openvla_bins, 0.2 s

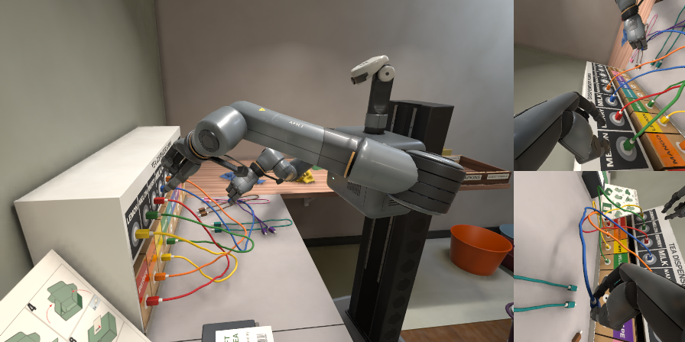R -94 110 1036, -56 63 54, -50 27 -82, 2, tips 16 33 123, 24 58 125, 6 45 63, -14 43 56. L -204 26 630, -66 71 24, 22 49 -85, 12, tips 16 -27 123, 25 -66 125, 6 -43 75, -13 -40 67. Base. Camera 567, 1 -94 -33

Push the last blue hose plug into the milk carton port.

102 137 125 118 98 122 0 128 128 128 128 128 128 128 128 128 128 128 128 128 128 128 128 128 128 31 128 128 128 128 128 128 128 128 128 128 128 128 128 128 128
